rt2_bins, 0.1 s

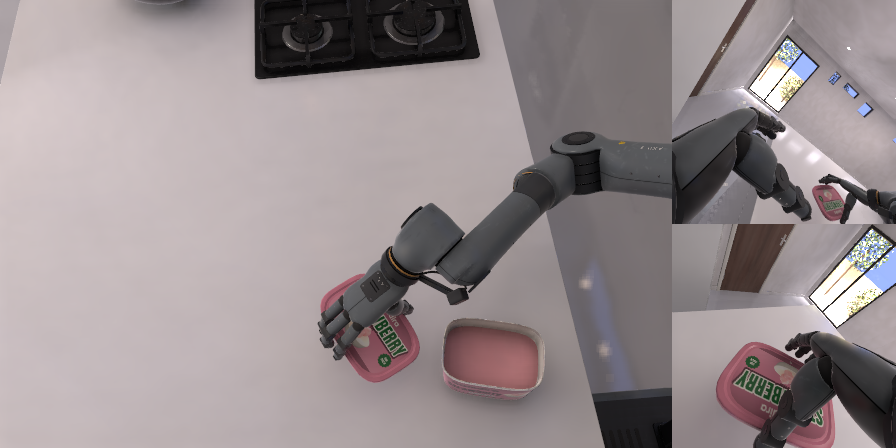R 662 -141 122, 3 2 -100, 91 42 3, 96, tips 17 -22 118, 30 115 118, 6 118 117, -19 115 117. L 451 223 274, 47 -86 -19, -88 -47 -4, 96, tips 17 13 122, 29 -106 124, 6 -107 125, -18 -107 121. Camera 671 247 1166, 3 -49 -87, -100 6 -7

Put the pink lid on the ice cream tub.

0 111 133 131 128 128 147 0 128 128 128 128 128 128 128 128 128 128 128 128 128 128 128 128 128 128 0 128 128 128 128 128 128 128 128 128 128 128 128
